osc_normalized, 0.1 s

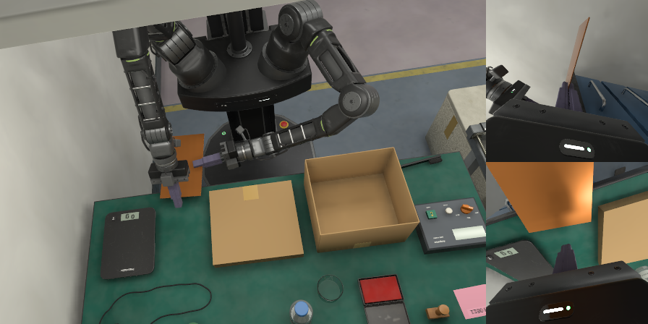R 483 -255 871, 43 -2 -90, 6 100 0, 0. L 334 -198 835, 12 -99 -5, -1 5 -100, 1. Camera 1010 28 1969, -50 -5 -86, 9 99 -12

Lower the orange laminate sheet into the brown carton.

[0.097, 0.069, 0.018, -0.001, 0.002, 0.020, 1.00, 0.032, 0.103, 0.094, 0.070, 0.024, -0.039, 1.00]
